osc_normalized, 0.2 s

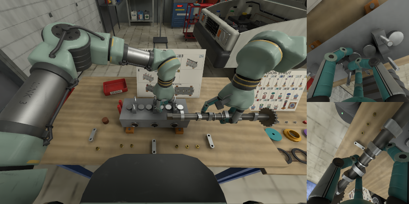R 342 -258 1055, -14 0 -99, 99 4 -14, 54, tips 0 -4 145, 57 29 146, -30 22 147. L 480 -48 969, 2 1 -100, -1 -100 -1, 27, tips 0 -17 122, 22 -10 149, -21 -9 149. Base. Head 0 48. Camera 107 -4 1417, 67 0 -75, 0 -100 0

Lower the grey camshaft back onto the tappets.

[0.000, 0.000, 0.000, 0.000, 0.000, 0.000, 0.45, 0.000, 0.000, 0.000, 0.000, 0.000, 0.000, 0.000, 0.000, 0.000, 0.000, 0.000, 0.000, 0.000, 0.000, 0.000, 0.50, 0.000, -0.007, -0.007, 0.104, -0.037, 0.019, -0.097, -0.028, 0.015, 0.000, 0.000, 0.000, 0.000, 0.000]
